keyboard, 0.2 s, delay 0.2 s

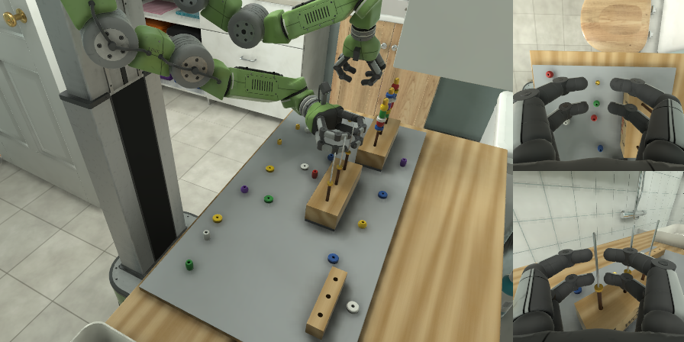R 218 502 697, 47 2 -88, -88 0 -47, 12, tips 18 -14 131, 18 14 131, -18 14 130, -18 -14 130. L 291 500 1004, 14 96 26, 88 0 -47, 26, tips 18 21 131, 18 -21 131, -18 -21 131, -18 21 131. Base. Camera 649, 0 64 77, 100 0 0

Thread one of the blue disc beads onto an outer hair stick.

R> a6 r2 w7 x1
